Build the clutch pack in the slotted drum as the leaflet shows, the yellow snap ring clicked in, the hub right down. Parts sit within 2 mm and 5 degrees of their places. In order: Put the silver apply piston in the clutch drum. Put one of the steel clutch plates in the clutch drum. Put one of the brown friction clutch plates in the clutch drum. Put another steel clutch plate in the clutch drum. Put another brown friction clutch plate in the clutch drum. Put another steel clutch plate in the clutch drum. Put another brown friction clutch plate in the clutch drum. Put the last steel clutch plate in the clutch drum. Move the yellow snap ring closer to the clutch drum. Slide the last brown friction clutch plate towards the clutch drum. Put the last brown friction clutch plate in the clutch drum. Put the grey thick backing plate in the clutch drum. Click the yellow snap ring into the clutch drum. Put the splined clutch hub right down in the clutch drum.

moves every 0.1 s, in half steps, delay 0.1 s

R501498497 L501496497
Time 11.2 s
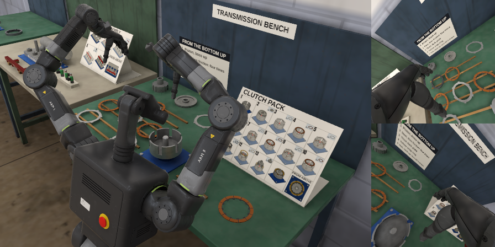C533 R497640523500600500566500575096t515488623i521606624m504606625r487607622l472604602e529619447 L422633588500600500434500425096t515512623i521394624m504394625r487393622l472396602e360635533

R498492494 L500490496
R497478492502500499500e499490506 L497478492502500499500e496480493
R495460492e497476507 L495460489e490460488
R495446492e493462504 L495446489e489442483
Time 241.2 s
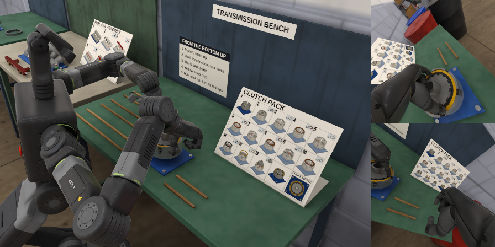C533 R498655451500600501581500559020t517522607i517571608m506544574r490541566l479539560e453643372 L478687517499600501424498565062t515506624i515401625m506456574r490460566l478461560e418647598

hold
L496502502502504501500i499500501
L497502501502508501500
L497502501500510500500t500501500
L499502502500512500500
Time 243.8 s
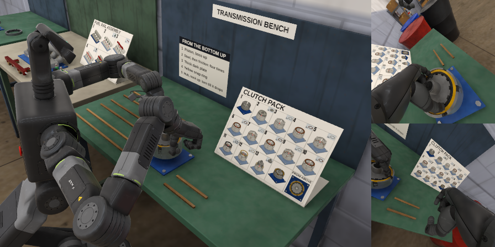C533 R498655451500600501581500559020t517522607i517571608m506544574r490541566l479539560e453643372 L478688517498600501432498573052t515500624i515409626m506456574r490460566l479461559e418649598

L497494501t501469498i502527499m500500497r500500498l500500498
L497486501t499500500i500499500m500501500r500500501l501500500
L497476501m500500501r500500501l500500501
L497460501498500499500t499517500i499483499m500500502l500500501
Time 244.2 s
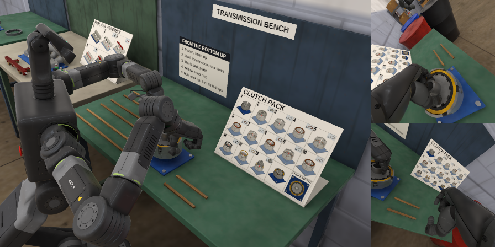C533 R498655451500600501581500559020t517522607i517571608m506544574r490541566l479539560e453643372 L478686517498600501432498573031t515484625i516420627m506457573r490460565l479461559e418647598

L497452501i499494499
L498456503498500496500
L497470501
hold
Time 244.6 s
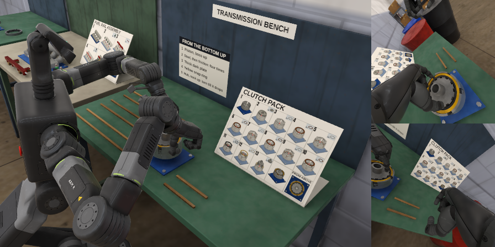C533 R498655451500600501581500559020t517522607i517571608m506544574r490541566l479539560e453643372 L478678517500600500432500573049t515496625i515409625m506456574r490460566l478461560e417644598

hold
L499498502
hold
hold
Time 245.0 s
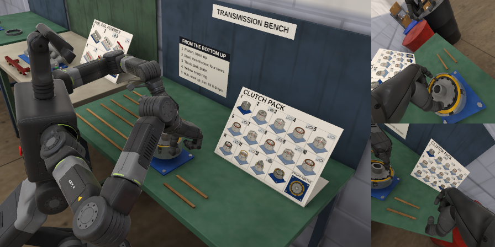C533 R498655451500600501581500559020t517522607i517571608m506544574r490541566l479539560e453643372 L478677517500600500432500573049t515497625i515409625m506456574r490460566l478461560e418644598

hold
L497500501500504500500t500507500i500494500
L497504501500508500500t500510500i500491500e500500500
L497510501500518500500e500506500
L499516502498526499500
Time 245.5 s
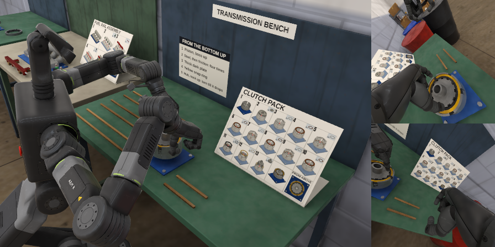C533 R498655451500600501581500559020t517522607i517571608m506544574r490541566l479539560e453643372 L478677517500600500435500576061t515505625i514402625m506456574r490460566l478461560e418644598

L499520502497530501500
L499522502498532499500
L499522502498528499500
L499526502498524499500
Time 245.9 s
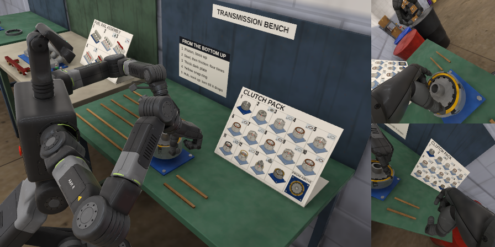C533 R498655451500600501581500559020t517522607i517571608m506544574r490541566l479539560e453643372 L478682517501600499453501588064t515507625i514400625m506456574r490460566l478461560e419650597

L499526502500516500500
L499524502500510500500
L497520501
L497514501
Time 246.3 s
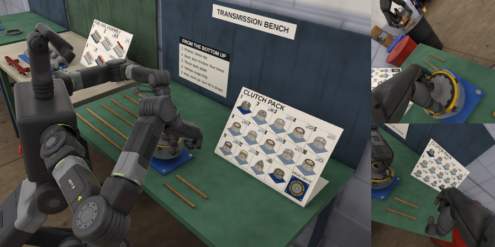C533 R498655451500600501581500559020t517522607i517571608m506544574r490541566l479539560e453643372 L479687517500600498462501593064t515507625i514400625m506456574r490460566l478461560e419654596

L497508501
Lt501499500
L498508503500504500500i501499500
L498508503500510500500t501498500
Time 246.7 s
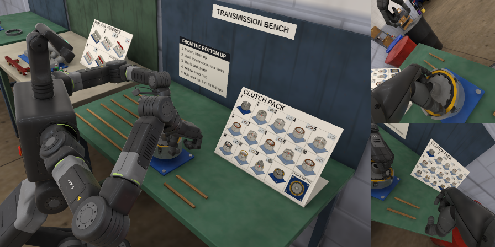C533 R498655451500600501581500559020t517522607i517571608m506544574r490541566l479539560e453643372 L479688517501600499463501593065t514508624i514400625m506456574r490460566l478461560e419654596

L498508503497512501500t501498500
L498508503497512501500i501500500
L498508503497512501500
L498508503498510499500t498497501
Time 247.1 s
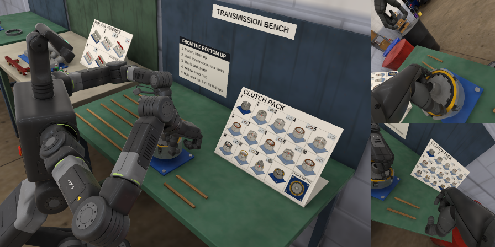C533 R498655451500600501581500559020t517522607i517571608m506544574r490541566l479539560e453643372 L478688517500600499470501595065t518508624i515400625m506456574r490460566l478461560e420655595

L499508504498506499500t496497501
Lt495496501
Lt494496501i501501500
L501508503
L501506503t493496500
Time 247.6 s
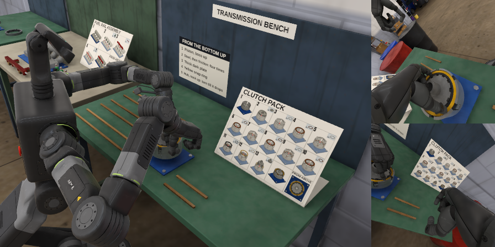C533 R498655451500600501581500559020t517522607i517571608m506544574r490541566l479539560e453643372 L478688517500600499473501596064t518507625i515400625m506456574r490460566l478461560e421655594

L501496503t493496500
L499482504497498501500t492496500
L501468503497488501500
L497460501500478500500t501502500i499500500e494466508
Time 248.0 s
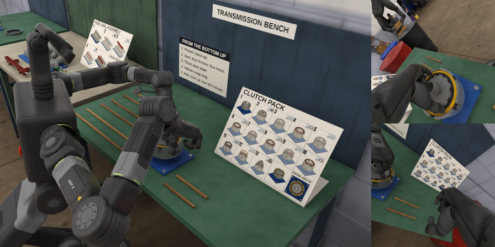C533 R498655451500600501581500559020t517522607i517571608m506544574r490541566l479539560e453643372 L479686517500600499472501596060t511504625i516400625m506456574r490460566l478461560e420654595

L497462501501470498500t504503500
L497466501500466500500
L497472501502466501500t503501500
L497478501502472501500
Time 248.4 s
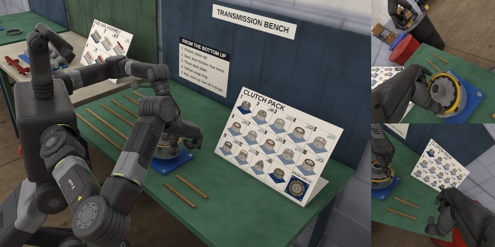C533 R498655451500600501581500559020t517522607i517571608m506544574r490541566l479539560e453643372 L479679517500600499452501588063t514506625i515400625m506456574r490460566l478461560e419647597

L497486501500480500500
L498490503500488500500
hold
L497496501
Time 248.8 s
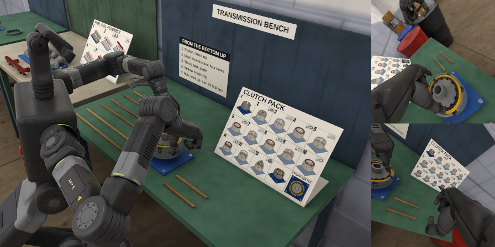C533 R498655451500600501581500559020t517522607i517571608m506544574r490541566l479539560e453643372 L479676517500600500441500581063t515506625i515400625m506456574r490460566l478461560e418644597

hold
L497498501
hold
hold
L492496509500498500500
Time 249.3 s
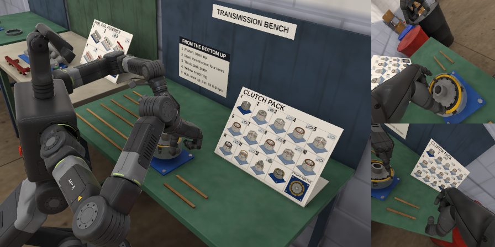C533 R498655451500600501581500559020t517522607i517571608m506544574r490541566l479539560e453643372 L479676517500600500441500581063t515506625i515400625m506456574r490460566l478461560e418644597

L482494519500496500500
L467488538500492500500
L451484553500490500500e449490545
L438480569498488499500e430488556
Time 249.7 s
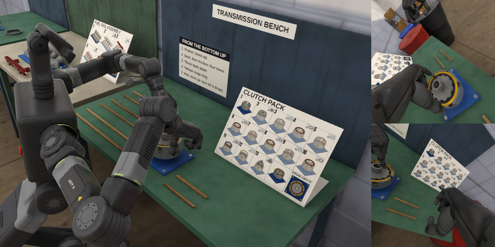C533 R498655451500600501581500559020t517522607i517571608m506544574r490541566l479539560e453643372 L473674524499600500437500578063t515506625i515400625m506456574r490460566l478461560e412643603

L432478577500486500500
L430476580500486500500
L429478582500486500500
L426478582500486500500
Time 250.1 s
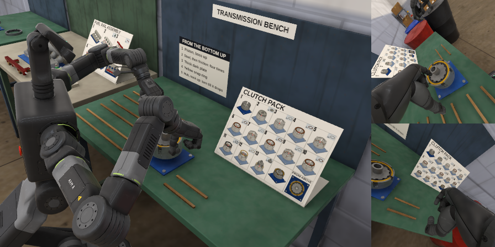C533 R498655451500600501581500559020t517522607i517571608m506544574r490541566l479539560e453643372 L459670540500600500430501571063t515506625i515400625m506456574r490460566l478461560e393643615

L429478582502486501500
L429476582502486501500e391494531
L428478584501484503500
L429478582499484502500
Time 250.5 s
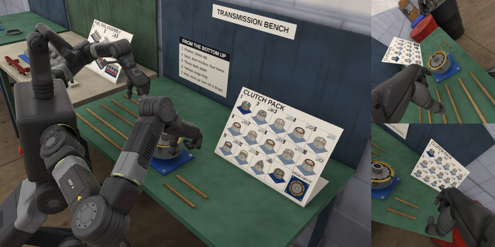C533 R498655451500600501581500559020t517522607i517571608m506544574r490541566l479539560e453643372 L444666557501600500422500563063t515506625i515400625m506456574r490460566l478461560e371642621

L429478582499486502500
L429478582500486500500
L429478582502486501500
L429478582502484501500
